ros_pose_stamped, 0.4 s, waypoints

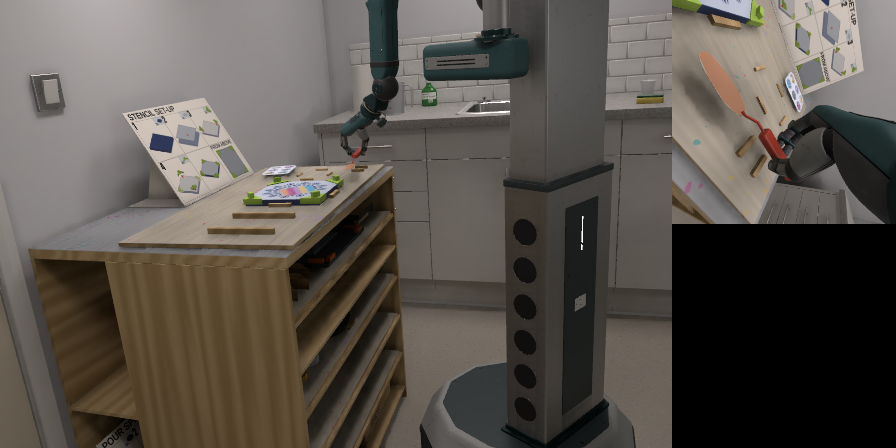R 554 65 920, 26 -34 -90, 79 62 0, 13, tips 16 32 124, 24 60 125, 7 60 125. Base. Camera -869 1216 1227, 77 -57 -28, -61 -79 -9
pose: {position: {x: 0.5543, y: 0.0651, z: 0.9196}, orientation: {x: 0.426, y: 0.878, z: -0.097, w: 0.197}}
gripper: {position: 0.0126}
thumb: {thumb_x: 0.0156, thumb_y: 0.0322, thumb_z: 0.1243}
index: {index_x: 0.0236, index_y: 0.0600, index_z: 0.1250}
middle: {middle_x: 0.0069, middle_y: 0.0597, middle_z: 0.1250}
base: {forward: 0.0000, left: 0.0000, turn_left: 0.000}

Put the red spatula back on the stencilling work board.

pose: {position: {x: 0.5538, y: 0.0647, z: 0.8852}, orientation: {x: 0.436, y: 0.875, z: -0.095, w: 0.186}}
gripper: {position: 0.0000}
thumb: {thumb_x: 0.0168, thumb_y: 0.0513, thumb_z: 0.1181}
index: {index_x: 0.0217, index_y: 0.0502, index_z: 0.1214}
middle: {middle_x: 0.0054, middle_y: 0.0510, middle_z: 0.1213}
